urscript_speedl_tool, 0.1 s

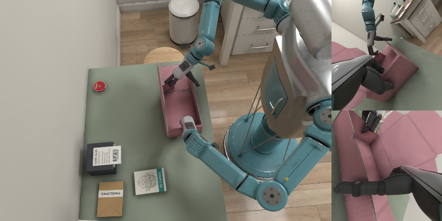R 0 1091 699, -30 95 7, -74 -19 -64, 71, tips 94 -17 87, 23 66 97, 5 70 102. L 34 1095 457, -23 96 16, 13 19 -97, 2, tips 14 -31 124, 17 -49 122, 6 -47 62. Base. Camera 1143, -4 89 45, 100 4 0

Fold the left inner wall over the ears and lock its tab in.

speedl(in_tool([0.000, 0.000, 0.000, 0.00, 0.00, 0.00]), a=5) # right
rq_move(70) # right
set_thumb([0.000, 0.000, 0.000]) # right
set_index([0.000, 0.000, 0.000]) # right
set_middle([0.000, 0.000, 0.000]) # right
speedl(in_tool([0.005, 0.005, 0.020, -0.07, 0.05, 0.00]), a=5) # left
rq_move(255) # left
set_thumb([0.000, 0.000, 0.000]) # left
set_index([0.000, 0.000, 0.000]) # left
set_middle([0.000, 0.000, 0.000]) # left
set_base([0.000, 0.000, 0.00])
